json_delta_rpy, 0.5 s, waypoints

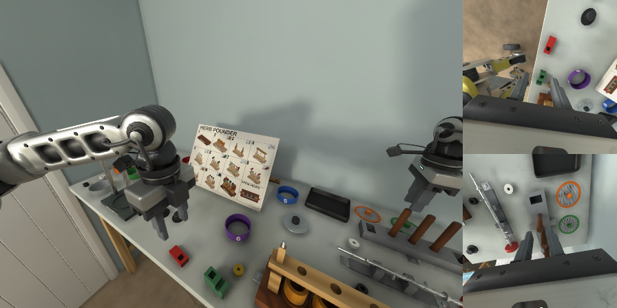R 576 -385 165, 0 0 -100, 96 -27 0, 28. L 319 201 202, 0 0 -100, 96 -27 0, 43. Base. Camera 129 24 477, 87 23 -44, 26 -97 0

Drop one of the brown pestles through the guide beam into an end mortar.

{"right": {"position": {"x": 0.6, "y": -0.2, "z": -47.3}}, "left": {"position": {"x": 0.1, "y": -0.4, "z": 0.1}, "rotation": {"roll": 0.1, "pitch": -0.1, "yaw": 0.0}}}
